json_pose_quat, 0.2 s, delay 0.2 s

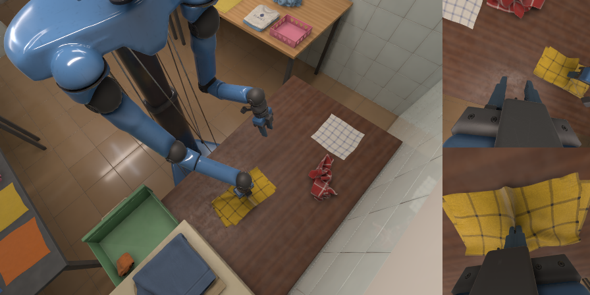R 497 -19 51, 1 0 -100, -8 -100 -1, 2. L 400 248 253, 34 6 -94, 17 -99 0, 40. Base. Camera 686 -232 1232, -35 24 -90, 70 71 -8
{"right": {"position": [0.497, -0.019, 0.051], "rotation": [0.002, -0.999, 0.041, -0.005], "gripper": 0.002}, "left": {"position": [0.400, 0.248, 0.253], "rotation": [0.014, -0.981, -0.084, -0.174], "gripper": 0.040}, "base": [0.000, 0.000, 0.000]}

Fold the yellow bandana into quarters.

{"right": {"position": [0.497, -0.019, 0.093], "rotation": [-0.001, -0.999, 0.035, -0.026], "gripper": 0.000}}
